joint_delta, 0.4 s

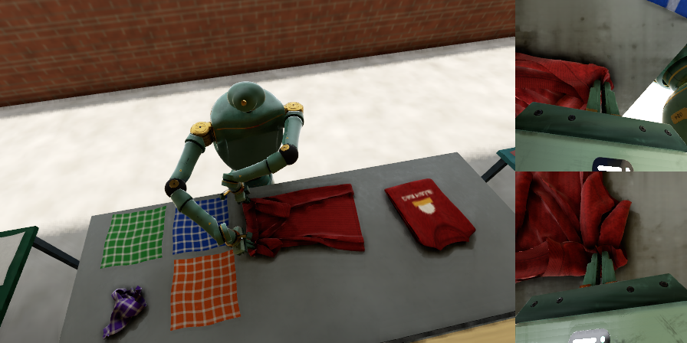R joints 97 37 -98 74 -82 67 -76, 619 -147 825, 6 54 -84, 99 -11 0, 5. L joints 110 -21 -110 81 134 -106 34, 377 -101 827, 4 31 -95, -99 15 1, 5. Torso joints 222. Base. Camera 1077 -203 1955, -61 14 -78, 28 96 -4

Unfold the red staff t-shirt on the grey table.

R499500501499501500498502 L499501502500499498501502 B500500500
